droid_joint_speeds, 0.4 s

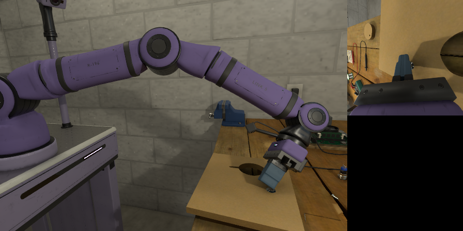R joints -17 73 -15 50 -10 94 6, 952 1 66, -49 -48 -73, -22 87 -44, 0. Camera 876 -488 351, -30 92 -24, 95 30 -5

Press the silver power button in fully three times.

[0.00, 0.01, 0.00, -0.02, 0.00, 0.00, 0.00, 1.00]
